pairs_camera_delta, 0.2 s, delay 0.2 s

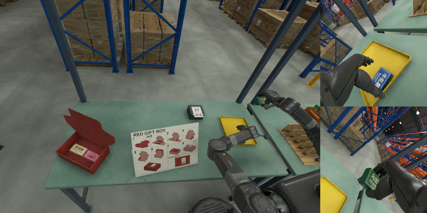R 682 -41 1065, 9 30 95, -13 -94 31, 51, tips 15 12 124, 21 78 126, 4 78 125, -13 78 122, -27 75 109. L 620 225 1196, -1 67 74, -34 69 -63, 96, tips 15 12 123, 21 -103 125, 4 -104 126, -13 -104 122, -28 -104 102. Base. Camera 1014, 9 -70 -71

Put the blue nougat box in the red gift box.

R: position x=+0 y=+0 z=+0 grip=-15 thumb thumb_x=+0 thumb_y=+18 thumb_z=-2 index index_x=+0 index_y=-10 index_z=-1 middle middle_x=+0 middle_y=-6 middle_z=-1 ring ring_x=+0 ring_y=-3 ring_z=+0 little little_x=+0 little_y=+0 little_z=+0 | L: position x=-1 y=+2 z=-2 rotation rx=+1.4 ry=+10.1 rz=+15.2 thumb thumb_x=+0 thumb_y=-1 thumb_z=+0 index index_x=+0 index_y=-2 index_z=-1 middle middle_x=+0 middle_y=+0 middle_z=+0 ring ring_x=+0 ring_y=+0 ring_z=+0 little little_x=+0 little_y=-1 little_z=+0
